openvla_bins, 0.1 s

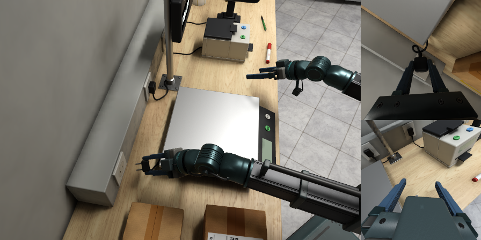R 299 -184 1100, -65 -6 76, 72 -37 59, 80. L -101 142 873, -74 16 65, 16 98 -6, 35. Camera 887, 1 -59 -81

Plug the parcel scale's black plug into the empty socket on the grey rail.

128 128 128 128 128 128 255 125 128 124 102 128 147 0
